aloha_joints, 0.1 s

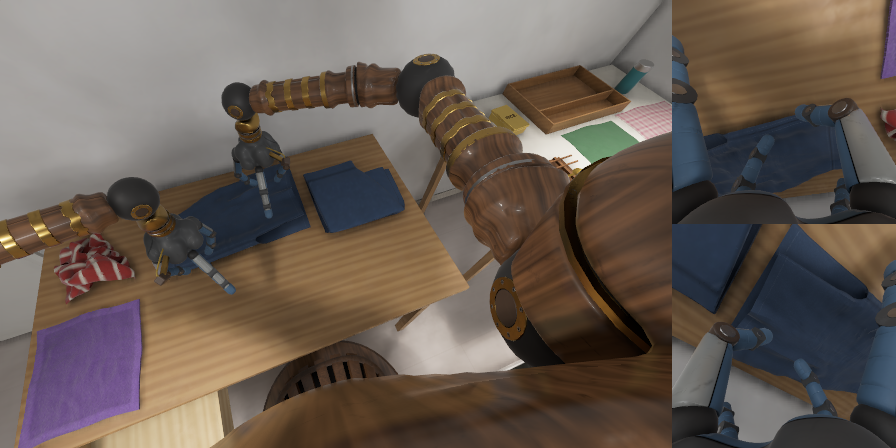R joints 21 80 -101 82 82 -78 -19, 727 -20 883, -1 0 -100, 14 99 0, 52, tips 0 -36 179, 146 0 157, 0 36 179, -146 0 157. L joints 56 82 -112 124 71 -77 13, 527 222 873, -1 0 -100, -53 85 1, 51, tips 0 35 179, 146 0 157, 0 -36 179, -146 0 157. Torso joints 367. Base. Head -21 59. Camera 101 -22 1595, 48 -18 -86, -35 -94 0
[0.978, 1.429, -1.950, 2.156, 1.235, -1.346, 0.226, 0.26, 0.000, 0.035, 0.179, 0.146, 0.000, 0.157, 0.000, -0.036, 0.179, -0.146, 0.000, 0.157, 0.370, 1.402, -1.764, 1.438, 1.430, -1.356, -0.333, 0.27, 0.000, -0.036, 0.179, 0.146, 0.000, 0.157, 0.000, 0.036, 0.179, -0.146, 0.000, 0.157, 0.367, 0.000, 0.000, 0.000, -0.362, 1.033]

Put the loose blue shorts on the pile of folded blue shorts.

[0.915, 1.436, -1.953, 2.134, 1.238, -1.326, 0.164, 0.26, 0.000, 0.035, 0.179, 0.146, 0.000, 0.158, 0.000, -0.035, 0.179, -0.146, 0.000, 0.157, 0.306, 1.398, -1.760, 1.354, 1.441, -1.350, -0.481, 0.27, 0.000, -0.036, 0.179, 0.146, 0.000, 0.157, 0.000, 0.035, 0.179, -0.146, 0.000, 0.157, 0.367, 0.000, 0.000, 0.000, -0.362, 1.033]
